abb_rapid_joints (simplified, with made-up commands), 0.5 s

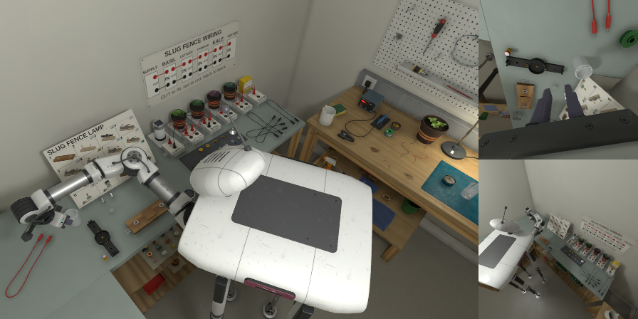R joints 26 113 -91 87 -78 110 -30, 753 100 1042, -1 -39 -92, 100 -2 -1, 24. Torso joints 616. Base. Camera 43 525 2166, 12 -64 -76, -95 -29 9
MoveAbsJ [26.0,113.0,-91.4,87.5,-77.6,109.9,-29.8], v10, fine, tool0;
g_MoveTo 24.3;
Set_torso [616.0];
Set_base [0.0,0.0,0.0];

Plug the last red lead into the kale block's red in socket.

MoveAbsJ [10.3,106.5,-104.7,68.0,-92.3,106.6,-46.3], v300, fine, tool0;
Set_base [-0.2,-0.1,0.0];
